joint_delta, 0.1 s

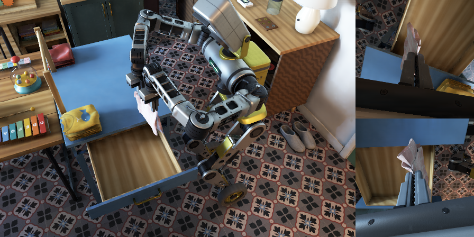R joints 107 27 -94 97 -76 91 147, 438 -76 992, 3 1 -100, -97 -22 -3, 3. L joints 99 21 -82 99 97 -99 1, 412 36 992, 4 1 -100, 98 22 4, 4. Torso joints 352. Base. Camera 643 891 1949, -24 -60 -76, -93 37 0

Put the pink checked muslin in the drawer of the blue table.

R494459496462465472507497 L500535493504461506457496 B500500500
